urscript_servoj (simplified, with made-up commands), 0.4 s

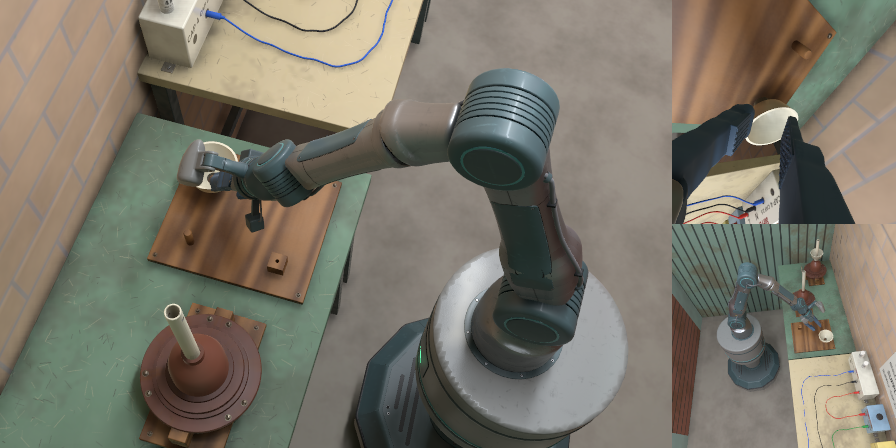R joints 6 16 125 104 -10 -32, 586 -102 880, 57 -23 -79, 82 22 53, 35. Torso joints 35. Camera 270 490 2063, 8 -43 -90, -97 -24 3
servoj([0.1055, 0.2714, 2.1822, 1.8077, -0.1795, -0.5582])
rq_move(157)
set_torso([0.035])

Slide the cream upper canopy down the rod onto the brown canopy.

servoj([0.1122, 0.3583, 2.0903, 1.8234, -0.3743, -0.7650])
